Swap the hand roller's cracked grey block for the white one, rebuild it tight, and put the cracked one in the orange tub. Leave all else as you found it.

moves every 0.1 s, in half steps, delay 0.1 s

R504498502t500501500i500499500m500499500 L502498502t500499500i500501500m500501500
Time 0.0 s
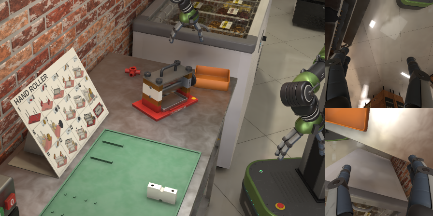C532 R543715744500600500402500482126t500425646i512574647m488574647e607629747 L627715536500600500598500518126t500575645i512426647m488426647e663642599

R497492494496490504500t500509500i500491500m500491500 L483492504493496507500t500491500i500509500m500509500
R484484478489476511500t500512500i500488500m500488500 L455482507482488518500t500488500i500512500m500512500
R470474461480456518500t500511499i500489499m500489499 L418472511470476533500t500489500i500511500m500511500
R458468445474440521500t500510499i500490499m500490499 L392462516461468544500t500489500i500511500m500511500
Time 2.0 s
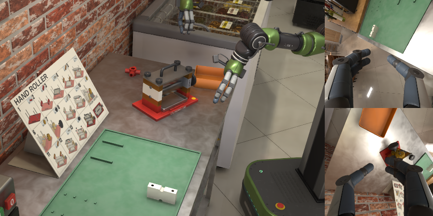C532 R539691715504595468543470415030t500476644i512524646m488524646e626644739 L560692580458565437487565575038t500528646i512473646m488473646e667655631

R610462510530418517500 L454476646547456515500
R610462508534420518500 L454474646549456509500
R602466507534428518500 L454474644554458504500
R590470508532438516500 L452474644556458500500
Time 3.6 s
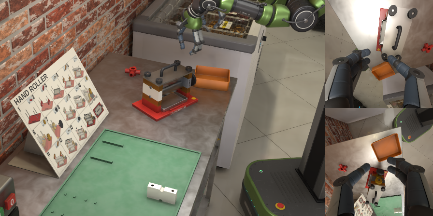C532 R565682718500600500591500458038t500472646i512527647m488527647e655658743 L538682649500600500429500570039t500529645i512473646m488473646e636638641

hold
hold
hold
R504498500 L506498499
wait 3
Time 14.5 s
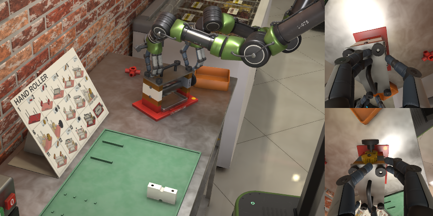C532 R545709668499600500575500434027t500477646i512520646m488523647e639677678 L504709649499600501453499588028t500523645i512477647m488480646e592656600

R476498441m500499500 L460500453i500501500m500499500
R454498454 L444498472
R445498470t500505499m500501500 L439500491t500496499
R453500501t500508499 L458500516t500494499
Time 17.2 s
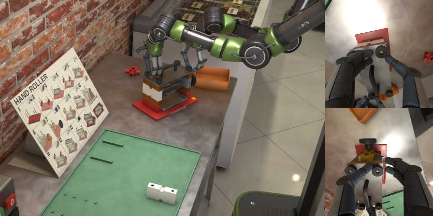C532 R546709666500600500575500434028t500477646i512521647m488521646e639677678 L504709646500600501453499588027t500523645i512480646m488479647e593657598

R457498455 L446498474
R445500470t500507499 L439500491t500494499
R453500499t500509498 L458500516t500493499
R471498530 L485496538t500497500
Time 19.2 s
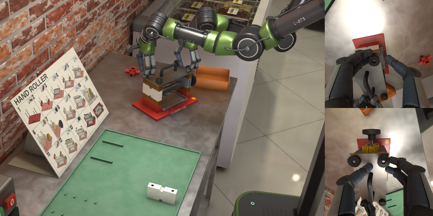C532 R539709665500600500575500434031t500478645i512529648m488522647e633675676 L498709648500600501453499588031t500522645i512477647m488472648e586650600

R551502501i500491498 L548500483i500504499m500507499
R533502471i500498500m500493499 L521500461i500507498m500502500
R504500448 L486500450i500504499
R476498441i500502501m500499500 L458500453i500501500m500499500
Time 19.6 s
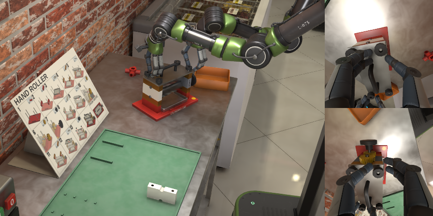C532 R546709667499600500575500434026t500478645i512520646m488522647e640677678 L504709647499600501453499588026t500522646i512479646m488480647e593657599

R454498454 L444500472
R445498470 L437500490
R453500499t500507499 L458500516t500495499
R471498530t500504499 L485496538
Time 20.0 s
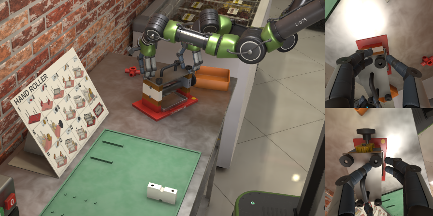C532 R540710660500600500575500434028t500476646i512521647m488521647e634675675 L496710644500600501453499588028t500523646i512479647m488479647e587652598

R502496553t500501500 L522494551
R530496560 L550494548t500501500
R550498552t500499500 L565496532t500501500
R557498530i500490498 L567498510m500509498
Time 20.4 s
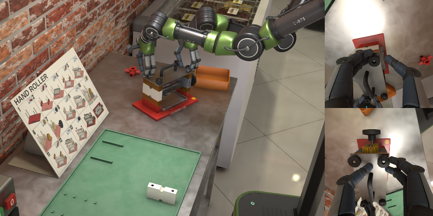C532 R539709665500600500575500434031t500478646i512529648m488522647e633675676 L498709648500600501453499588031t500522646i512478647m488472648e586650600

R549502499i500491498 L546500483m500507499
R531502470i500497499m500493498 L519500460i500507499m500502500
R504500446i500501500m500497499 L484500448i500503499
R478498441m500499500 L460500453m500499500
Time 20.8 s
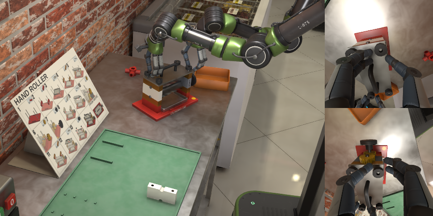C532 R546709666499600500575500434026t500477645i512520646m488522646e639677678 L504709647499600501453499588027t500523646i512479647m488480647e593657599

R464498462 L455498478m500499500
R462498485i500502500m500501500 L461500499i500498500m500498500
R481498508t500507498m500501500 L489498514t500495499
R502496522t500503499i500501500 L512496522
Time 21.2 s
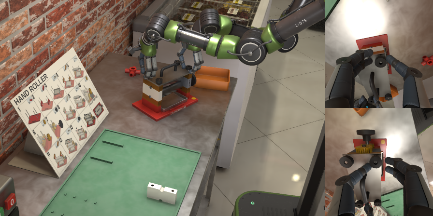C532 R541709661500600500575500434029t500476646i512522646m488522646e635675675 L498710644500600501453499588029t500524646i512478646m488478647e588653598

R512496522t500501500 L520494519
R514498518t500499500 Lt500501500
Lt500501500
Rt500503500i500496500m500496500 Lt500496500i500504500m500504500
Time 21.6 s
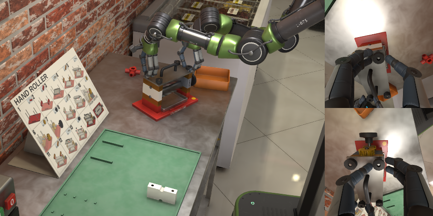C532 R542709664500600500575500434028t500477645i512523646m488522646e635675676 L500709646500600501453499588029t500523646i512477646m488478647e589653599

Ri500495500m500495500 Lt500495500i500505500m500505500
Rt500504500 Lt500495500m500505500
Rt500504500i500495500m500495500 L504498499t500495500i500505500m500505500
Rt500502499i500498499m500498499 Lt500497499i500501499m500502499
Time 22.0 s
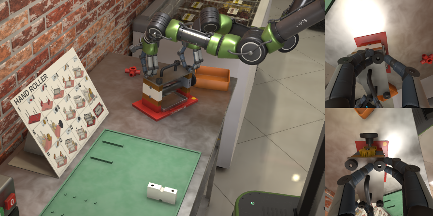C532 R542709664500600500575500434022t500480645i512519647m488518647e636675676 L499709647500600501453499588022t500520646i512481647m488481647e589653599

Rt500506498i500495498m500495498 Lt500492497i500505498m500506498
Rt500511496i500492497m500492497 Lt500488495i500508497m500509496
Rt500512495i500491497m500491497 Lt500487495i500509497m500510496
Rt500512496m500491497 Li500509497m500511496
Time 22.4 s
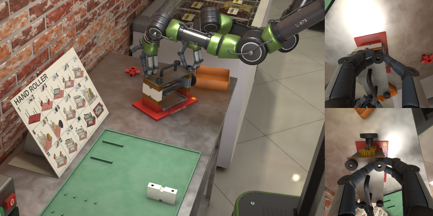C532 R542709664500600500575500434019t500481645i512518646m488517646e636676676 L500709647500600501453499588019t500518645i512483646m488482647e589653599

Ri500491497
Ri500490497 Lt500492497i500506498m500508497
R502500500 Lm500508498
hold
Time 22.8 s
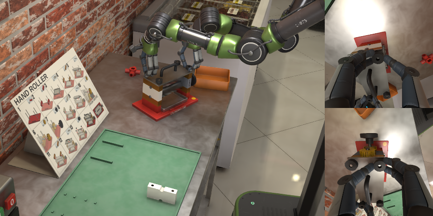C532 R542709664500600500575500434019t500482645i512518646m488517646e636676676 L500709647500600501453499588019t500518645i512483646m488482646e589653599

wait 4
R502498500
hold
hold
R504496499
R504492499 L502494500
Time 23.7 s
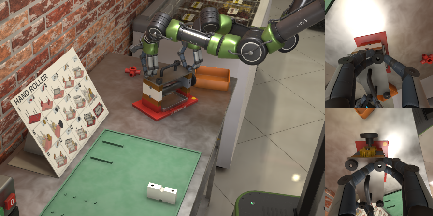C532 R542709664500600500575500434019t500482645i512518646m488517646e635675676 L500709647500600501453499588019t500518645i512483646m488482647e589653599

R504488499 L502490500
R502486500 L502486500
R502486500 L504486499
hold
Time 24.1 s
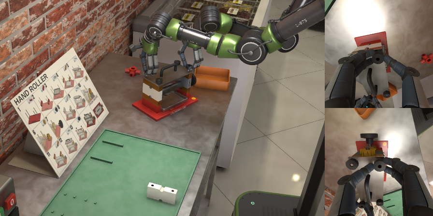C532 R542708664500600500575500434019t500482645i512518646m488517646e635675676 L500708647500600501453499588019t500518645i512483646m488482647e589653599

hold
L502496500
hold
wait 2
R504476499 L503476495500498500500
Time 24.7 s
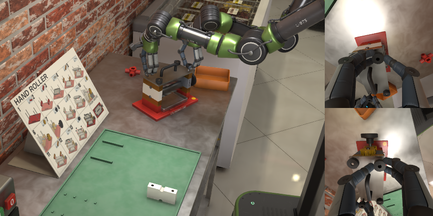C532 R542707664500600500575500434019t500482645i512518646m488517646e635675676 L500707647500600501453499588019t500518645i512483646m488482647e589653599

R509456494500498500500 L505456485500496500500
R533454479500494500500 L507452450500492500500
R562474462500490500500 L510468415500488500500
R586512447500488500500 L512506390500484500500
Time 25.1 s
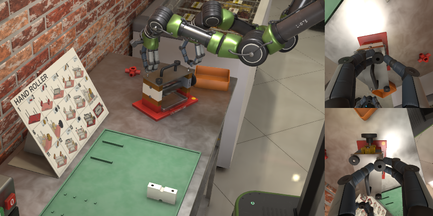C532 R544702663499600500576500435019t500482645i512518646m488517646e635675676 L500702643500600501451499587019t500518645i512483646m488482647e590654598

R596544439500488500500 L511542388500482500500
R596572439500490500500 L512580402500482500500
R587590445500490500500 L509606419500484500500
R565608459500490500500 L508620433498484500500
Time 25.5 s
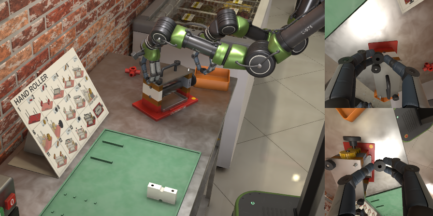C532 R557708654499600500580501440019t500482645i512518646m488517646e646678677 L501708627499600501443499582019t500518645i512483646m488482647e594660591

R546624475500490498500 L505628440498484500500
R526634487500490498500 L506630444498484500500m500510496
R513636495500490500500 L506628448500484500500t500490497
R506624499498492500500 L506616458500486500500t500489496i500507498m500511496
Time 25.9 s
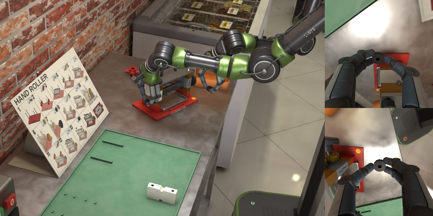C532 R564727650500600501583501444019t500482645i512518646m488517646e654679680 L502728618500600500437500577019t500518645i512483646m488482647e597663587

R504604499498492500500 L505600473t500488496i500508498m500512496
R504568499 L503566485500494502500
L503536493
R502514502
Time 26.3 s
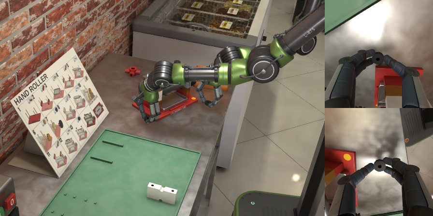C532 R564742649500600500585500447019t500482645i512518646m488517646e656680681 L502743613500600501433500574018t500518645i512483646m488482646e596662585

Lt500492498i500505499m500509497
R502500502500500502500
hold
Li500505498
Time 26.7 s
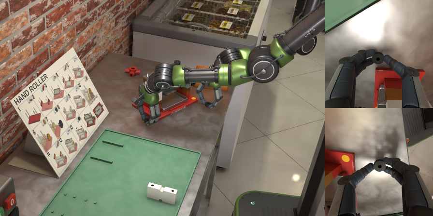C532 R565743650500600500585500447019t500482645i512518646m488517646e656680681 L502744613500600501432499574019t500518645i512483647m488482646e596662585

hold
hold
L502496502
hold
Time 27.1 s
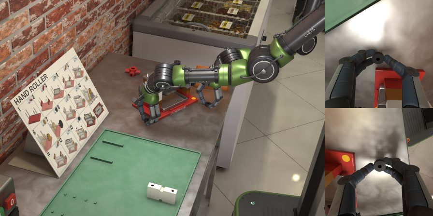C532 R564743650499600500585501447019t500482645i512518646m488517646e656680681 L502744613500600501432499574019t500519645i512483646m488482646e596662585

L502496502
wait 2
R502510500 L502508500498498500500
R502522498500500498500 L504518499
R502526498 L504522499498498498500
R502522498t500508498i500492498m500493498 L504520501t500494498i500503499m500506498
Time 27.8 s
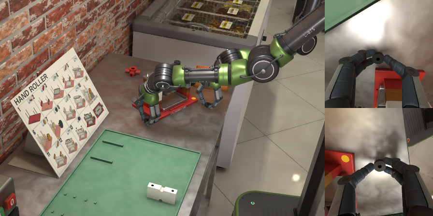C532 R565744650499600500585501447019t500482645i512518646m488517646e656680681 L502744613500600500432499573019t500519645i512483646m488482646e595662585

R500512500t500503499i500497499m500498499 Lt500498499i500501499m500502499
Rt500499500i500501500m500501500 Lt500501500i500499500m500499500
Rt500498500i500502500m500502500 L502500500t500502500i500498500m500498500
Rt500497500i500503500m500503500 Lt500503500i500497500m500497500
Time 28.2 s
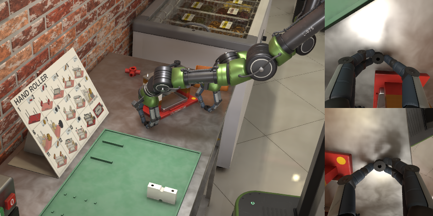C532 R564747649500600500585500447021t500480645i512518647m488518646e655679680 L502747613500600500432501573021t500520645i512482646m488481647e594661586

Rt500496500i500504500m500504500 Lt500504500i500496500m500496500
Rt500493500i500508500m500508500 Lt500508500i500492500m500493500
hold
Lt500504500i500495500
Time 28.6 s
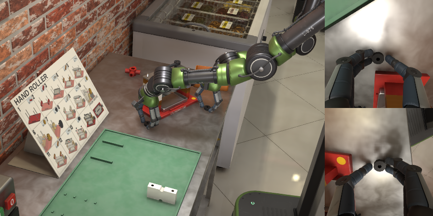C532 R564747649500600500585500447030t500476645i512523647m488523646e655679680 L502747613500600500432500573030t500524646i512478646m488476647e594660586

hold
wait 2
R502496500 L502494502
R502486500 L502484500
R502468500 L504468501
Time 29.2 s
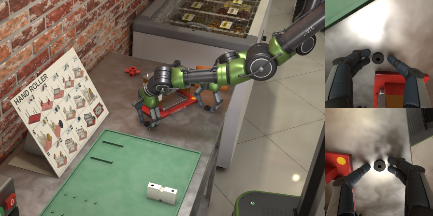C532 R564747649500600500585500447038t500472645i512528647m488527646e655679680 L502747613500600500432500573039t500528646i512473646m488473647e594660586

R500434502 L505432503500504500500
R497400505 L506398509500508500500
R492372510 L510370519500514500500
R485358515 L516356530500518500500
